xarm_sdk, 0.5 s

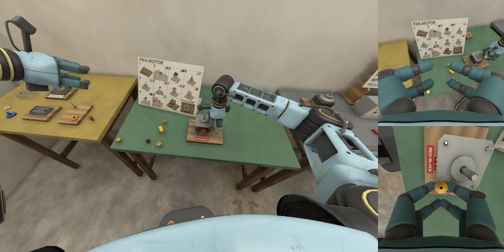R 499 -206 938, 0 0 -100, 98 -17 0, 17, tips 19 -16 130, 19 17 131, -19 4 126, -19 -5 127. L 523 225 1237, 67 -47 -57, -58 -82 0, 24, tips 19 20 109, 19 -20 109, -19 -20 109, -19 20 109. Base. Camera 128 -12 1442, 60 -11 -79, -17 -99 0
right.set_servo_cartesian([499.3, -205.7, 938.3, -180.0, 0.1, 80.0])
right.set_gripper_position(132)
right.move_thumb(19.1, -16.3, 129.9)
right.move_index(18.6, 17.2, 130.6)
right.move_middle(-18.6, 4.2, 126.5)
right.move_ring(-18.6, -5.2, 126.6)
left.set_servo_cartesian([523.3, 224.8, 1237.3, 179.9, -55.2, -35.1])
left.set_gripper_position(182)
left.move_thumb(18.6, 20.2, 109.0)
left.move_index(18.6, -19.9, 109.2)
left.move_middle(-18.6, -20.4, 108.9)
left.move_ring(-18.6, 20.5, 108.8)
base.move(0.0, 0.0, 0.0)

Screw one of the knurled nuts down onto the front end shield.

right.set_servo_cartesian([492.3, -202.9, 939.3, -180.0, 0.3, 56.8])
right.set_gripper_position(20)
right.move_thumb(18.9, 13.6, 112.5)
right.move_index(18.6, -26.6, 98.7)
right.move_middle(-18.6, -26.2, 101.0)
right.move_ring(-18.6, 25.4, 101.5)
left.set_servo_cartesian([523.2, 224.6, 1237.3, 179.8, -55.1, -35.1])
left.move_thumb(18.6, 20.4, 108.9)
left.move_index(18.6, -20.0, 109.1)
left.move_middle(-18.6, -20.1, 108.7)
left.move_ring(-18.6, 20.5, 108.7)
base.move(0.2, -0.2, 0.0)
